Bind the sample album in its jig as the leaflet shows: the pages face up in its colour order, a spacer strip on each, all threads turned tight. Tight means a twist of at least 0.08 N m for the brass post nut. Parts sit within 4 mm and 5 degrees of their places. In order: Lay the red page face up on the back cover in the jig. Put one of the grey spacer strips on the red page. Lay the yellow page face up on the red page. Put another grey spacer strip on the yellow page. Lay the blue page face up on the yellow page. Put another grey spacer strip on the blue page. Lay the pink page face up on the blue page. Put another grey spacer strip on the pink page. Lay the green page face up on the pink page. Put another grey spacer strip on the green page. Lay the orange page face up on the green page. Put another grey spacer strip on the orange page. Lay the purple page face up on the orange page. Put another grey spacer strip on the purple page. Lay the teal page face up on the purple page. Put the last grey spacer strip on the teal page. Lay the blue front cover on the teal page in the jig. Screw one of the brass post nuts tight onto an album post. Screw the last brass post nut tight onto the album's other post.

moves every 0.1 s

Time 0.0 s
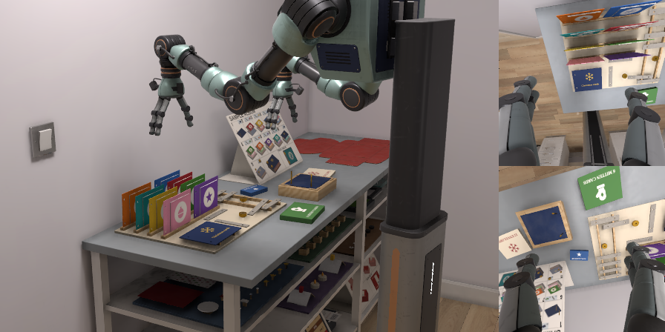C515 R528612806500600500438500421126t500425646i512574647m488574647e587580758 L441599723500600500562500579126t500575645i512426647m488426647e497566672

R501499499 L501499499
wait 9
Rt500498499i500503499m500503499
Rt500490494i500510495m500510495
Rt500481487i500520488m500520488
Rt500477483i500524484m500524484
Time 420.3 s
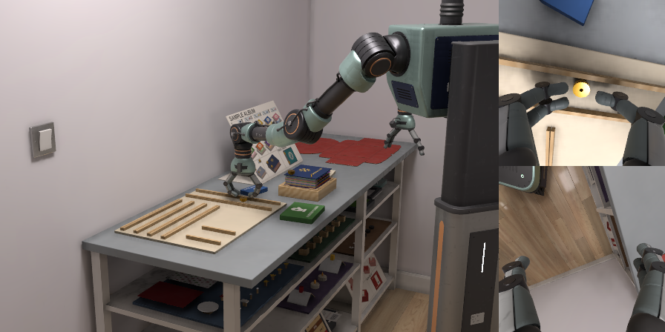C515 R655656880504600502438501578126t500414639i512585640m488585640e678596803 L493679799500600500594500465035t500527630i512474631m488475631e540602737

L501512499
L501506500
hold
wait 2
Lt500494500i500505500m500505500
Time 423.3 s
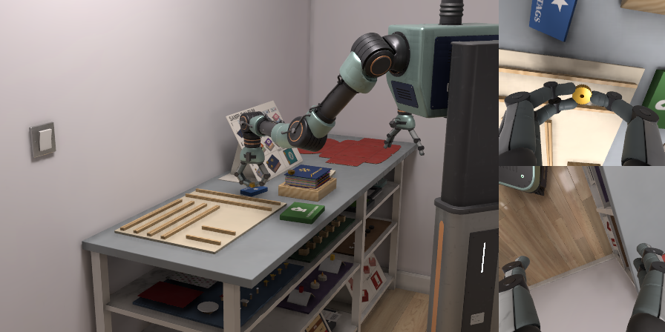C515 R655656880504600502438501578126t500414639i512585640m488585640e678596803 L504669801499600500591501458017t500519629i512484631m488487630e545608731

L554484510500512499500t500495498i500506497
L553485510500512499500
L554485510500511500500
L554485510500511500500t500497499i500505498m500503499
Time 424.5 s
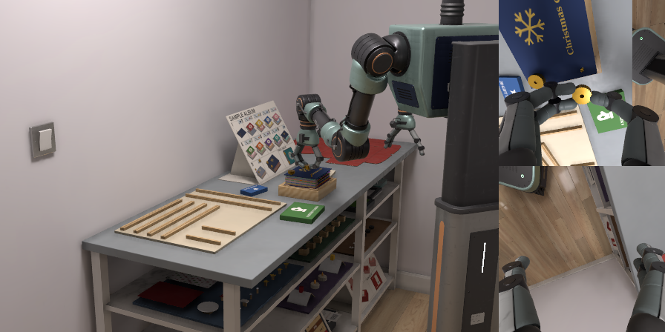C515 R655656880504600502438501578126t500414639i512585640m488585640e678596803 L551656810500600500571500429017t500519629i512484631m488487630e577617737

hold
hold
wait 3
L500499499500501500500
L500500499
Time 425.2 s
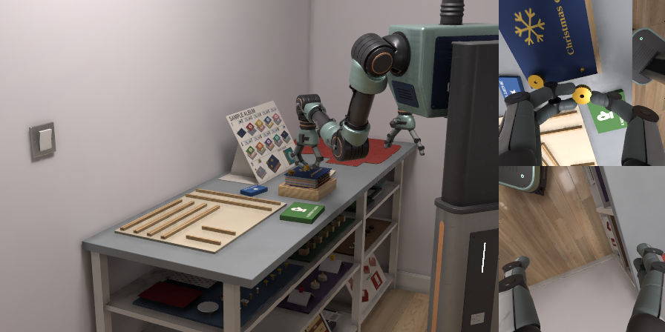C515 R655656880504600502438501578126t500414639i512585640m488585640e678596803 L551656810500600500571500429017t500519629i512484631m488487630e577617737

hold
L500499499
hold
hold
L506502506
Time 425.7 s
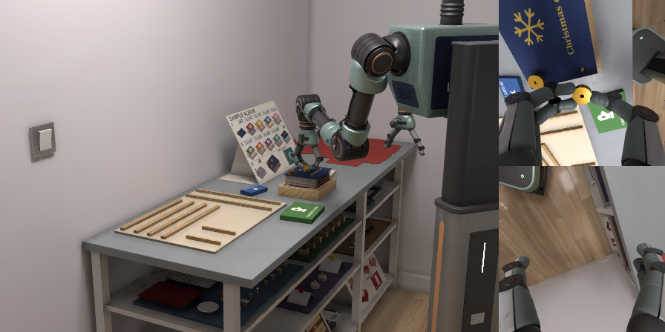C515 R655656880504600502438501578126t500414639i512585640m488585640e678596803 L551656810500600500570500429017t500519629i512484631m488487630e577617737

L512505512500500501500
L513509511
L507510506
L503507502
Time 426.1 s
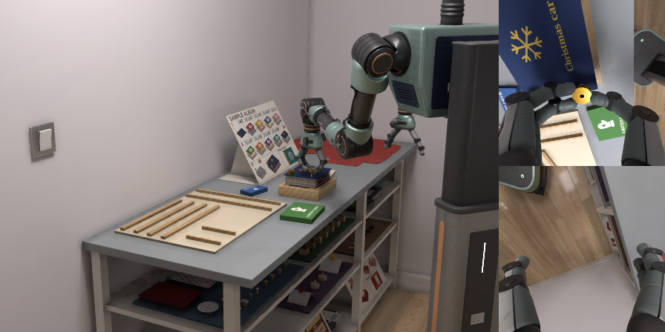C515 R655656880503600502438501578126t500414639i512585640m488585640e678596803 L555660815500600500570500429017t500519629i512484631m488487630e580616740

hold
L500499498
hold
hold
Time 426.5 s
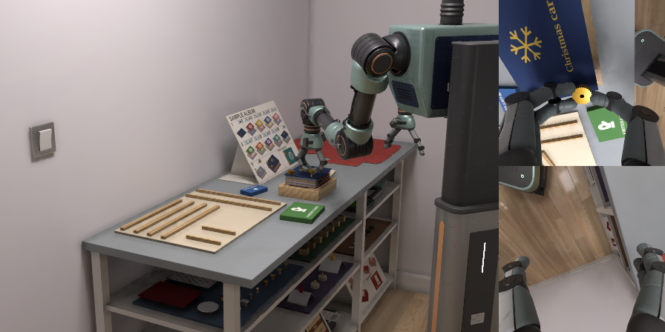C515 R655656880504600502438501578126t500414639i512585640m488585640e678596803 L555661814500600500570500429017t500519629i512484631m488487630e581616740

L500501499
L500504499
L500505499
L501504499
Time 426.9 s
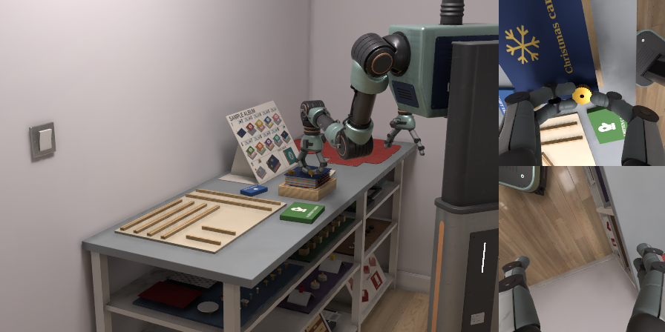C515 R655656880504600502438501578126t500414639i512585640m488585640e678596803 L555662814500600500570500429017t500519629i512484631m488487630e581616740

L501504499
L501504498
L500502498
hold
L500500498500500499500t500497499i500506497
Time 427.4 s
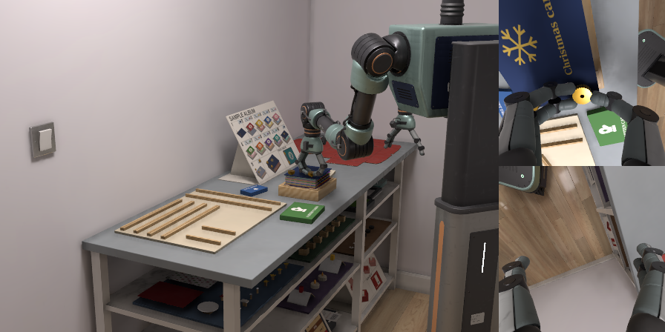C515 R655656880504600502438501578126t500414639i512585640m488585640e678596803 L555664815499600500570501429017t500519630i512484630m488487630e581616739

Lm500503499
L500499499500500500500t500496498m500503498
hold
hold
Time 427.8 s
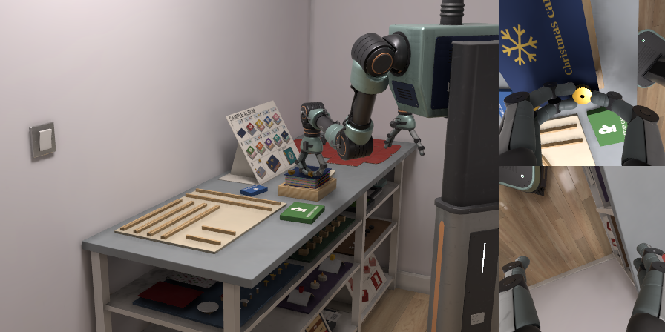C515 R655656880504600502438501578126t500414639i512585640m488585640e678596803 L555664815500600500570500429017t500519630i512484630m488487630e581616739

hold
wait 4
L500499499500521500500t500495498i500507496m500504498
L500499499500542500500
L500499499500552500500t500494498i500508496
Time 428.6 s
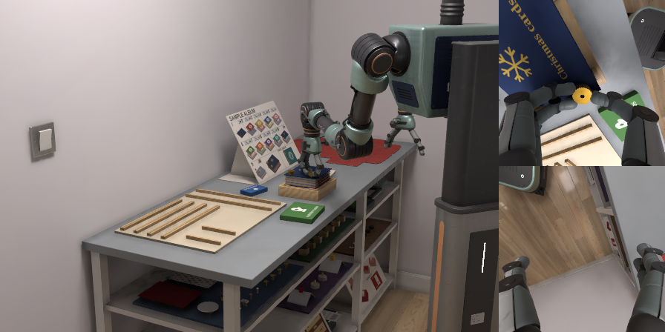C515 R655656880504600502438501578126t500414639i512585640m488585640e678596803 L555664815500600500540500408017t500519630i512484630m488487630e580616739

L500499499500553500500
L500499499500553500500
L500499499500552500500
L500499499500552500500
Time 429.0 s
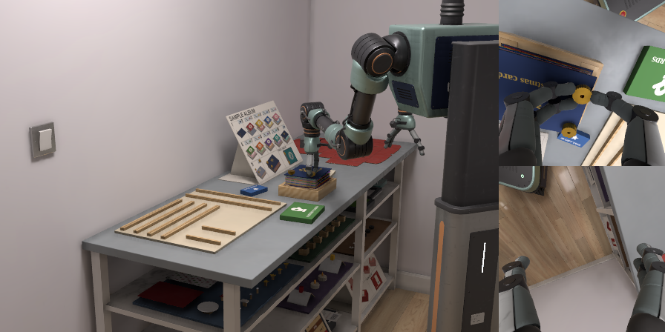C515 R655656880504600502438501578126t500414639i512585640m488585640e678596803 L555664815500600500475500403017t500519630i512484630m488487630e580616740

L500499499500553500500
L500499499500553500500
L500499499500552501500
L500499499500552501500
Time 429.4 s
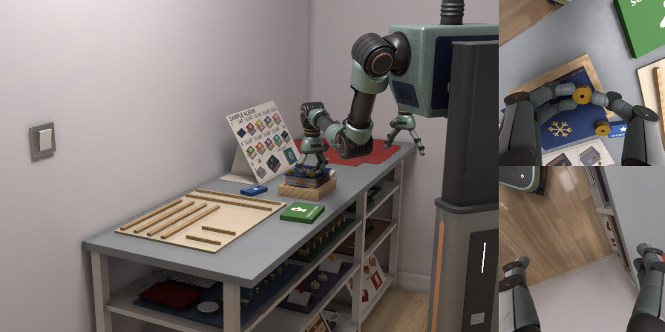C515 R655656880503600502438501578126t500414639i512585640m488585640e678596803 L555664815500600500411500454017t500519630i512484630m488487630e580616740

L500499499500553500500
L500499499500552500500
L500499499501552500500
L500499499501552500500
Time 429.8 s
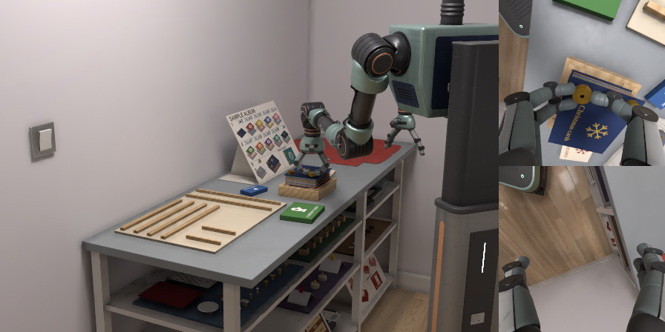C515 R655656880503600502438501578126t500414639i512585640m488585640e678596803 L555664815500600500402500518017t500519630i512484630m488487630e581616740

L500499499500552500500
L500499499500552501500
L500499499501549501500
L499499499501530500500
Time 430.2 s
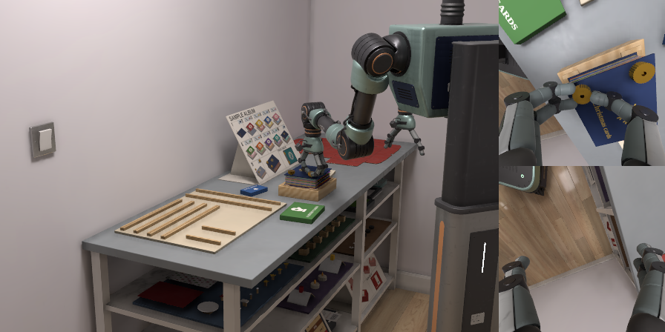C515 R655656880503600502438501578126t500414639i512585640m488585640e678596803 L556664815500600500439500579017t500519630i512484630m488487630e581616740

L499499499500512500500
hold
hold
L499499499500497500500t500496498i500506497m500503498
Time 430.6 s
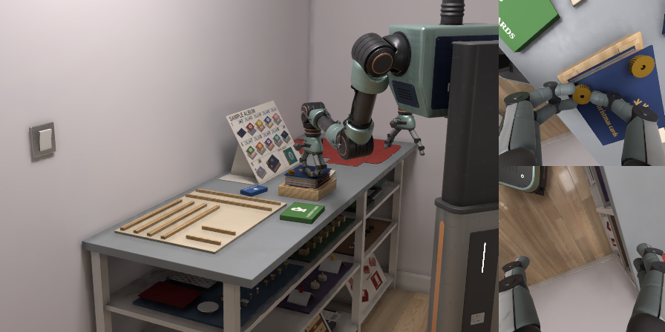C515 R655656880503600502438501578126t500414639i512585640m488585640e678596803 L556664815500600500448500586017t500519630i512484630m488487630e581616740

L499499499500494500500t500499499i500502499m500501499
L499499499501491500500t500501500i500499500m500499500
L500499499501486500500t500502500i500498500m500498500
L500499499500470500500t500504500i500496500m500497500
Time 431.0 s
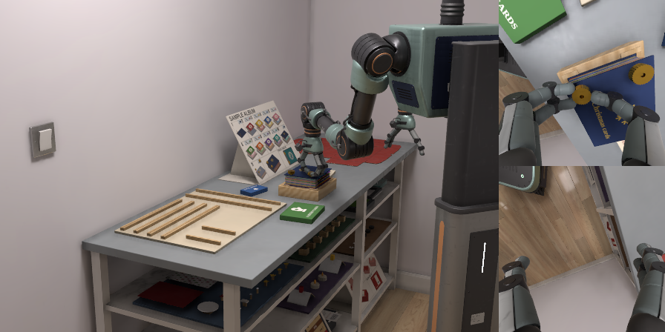C515 R655656880504600502438501578126t500414639i512585640m488585640e678596803 L555664815500600500434500576020t500521630i512482630m488485631e581616740

L500499499500453500500t500505500i500495500m500496500
L500499499500445500500i500495500m500493500
L501499499500444500500t500501500i500497500m500494500
L501499499500444499500
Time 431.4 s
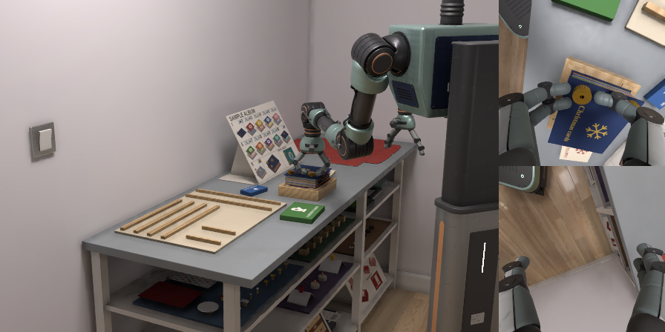C515 R655656880504600502438501578126t500414639i512585640m488585640e678596803 L555664815500600500400500508030t500525630i512477630m488478631e581616740

L501499499500442499500
L500499499500442500500
L500499499500443500500
L500499499500443500500
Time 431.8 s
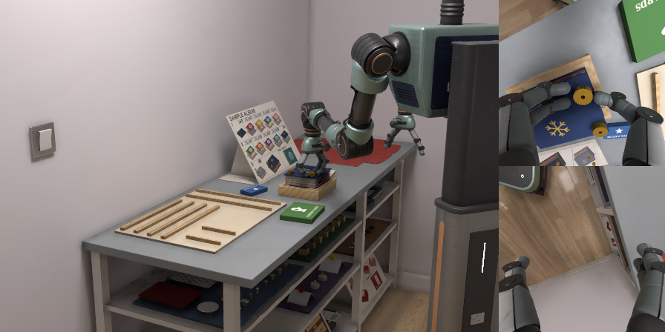C515 R655656880504600502438501578126t500414639i512585640m488585640e678596803 L555664815500600500427500432030t500524630i512477630m488477631e581616740

L500499499500443500500
L500499499500444500500
L500499499500443500500
L500499499500443500500
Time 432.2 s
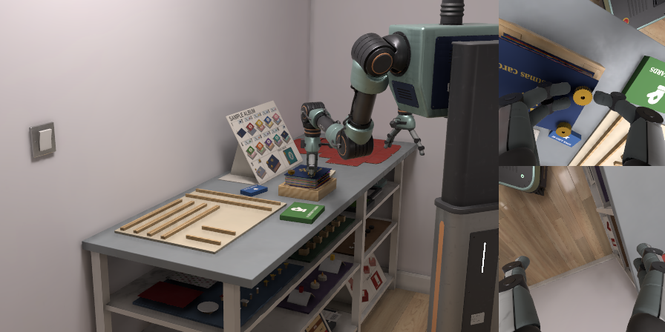C515 R655656880504600502438501578126t500414639i512585640m488585640e678596803 L555664815500600500488500401030t500524630i512477630m488477631e581616740

L500499499501442500500
L500499498501442500500
L500499498500444500500
L500499499500443499500
